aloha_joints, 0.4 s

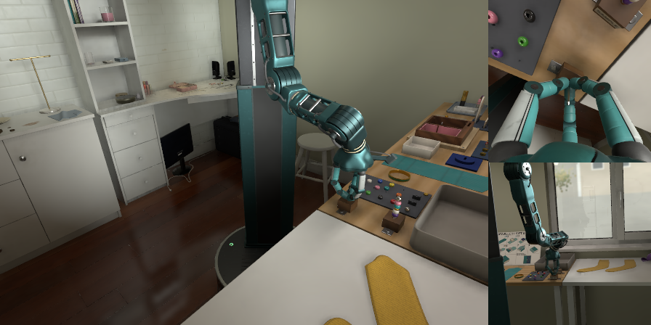R joints -29 10 77 38 -100 73, 334 220 43, 0 0 -100, 75 -66 0, 0, tips 0 -10 151, 7 4 151, -5 3 149. Torso joints 797. Base. Camera 1019 -11 501, -89 -8 -45, -6 100 -5
[-0.514, 0.177, 1.341, 0.665, -1.742, 1.275, 0.00, 0.000, -0.010, 0.151, 0.007, 0.004, 0.151, -0.005, 0.003, 0.149, 0.797, 0.000, 0.000, 0.000]

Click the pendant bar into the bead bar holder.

[-0.517, 0.170, 1.374, 0.666, -1.760, 1.294, 0.00, 0.000, -0.008, 0.150, 0.002, 0.001, 0.149, -0.001, 0.001, 0.149, 0.796, 0.000, 0.000, 0.000]
